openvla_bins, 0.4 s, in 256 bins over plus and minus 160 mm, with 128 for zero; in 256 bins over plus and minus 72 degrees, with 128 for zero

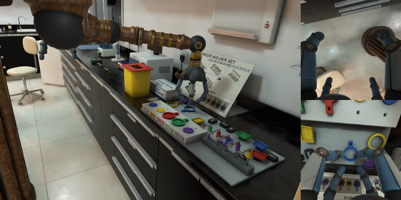R 212 -6 1143, -3 92 39, 19 -38 91, 57, tips 0 -38 179, 39 0 179, 0 38 179, -39 0 179. L -494 -253 1179, -4 92 39, 89 20 -40, 195, tips 0 110 179, 110 0 179, 0 -110 179, -110 0 179. Base. Camera 506, 4 -92 -39

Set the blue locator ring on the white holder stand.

128 150 137 128 128 128 75 128 128 128 128 128 128 128 128 128 128 128 128 128 128 128 128 128 128 255 128 128 128 128 128 128 128 128 128 128 128 128 128 128 128
